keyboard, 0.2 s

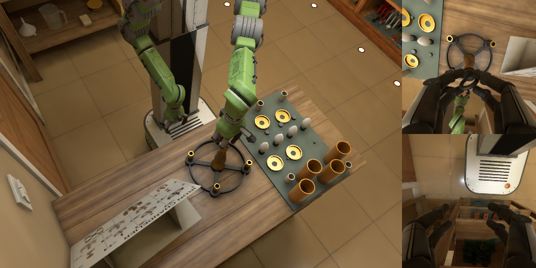R -23 1327 767, 0 100 0, 80 0 60, 70, tips 18 -43 147, 18 43 147, -18 43 147, -18 -43 147. L 162 935 489, 0 100 1, -74 0 -68, 14, tips 18 15 147, 18 -15 147, -18 -16 147, -18 15 147. Base. Camera 2029, 7 88 48, 100 -8 0

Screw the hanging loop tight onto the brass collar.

L> e23
